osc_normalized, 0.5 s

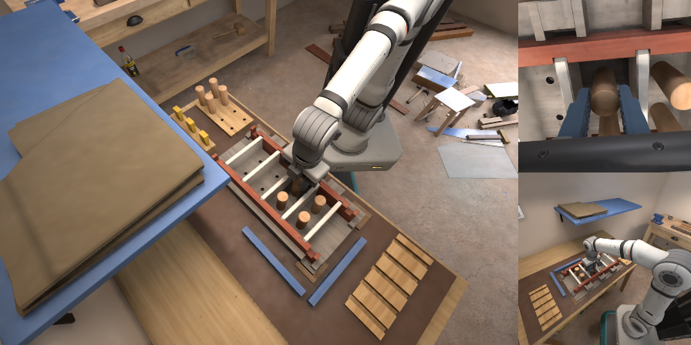R 372 -271 97, 1 0 -100, 74 67 1, 28. Base. Camera 671 -382 683, -49 0 -87, 2 100 -1

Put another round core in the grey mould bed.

[0.000, 0.000, 0.008, 0.000, 0.000, 0.000, 0.25, 0.000, 0.000, 0.000]
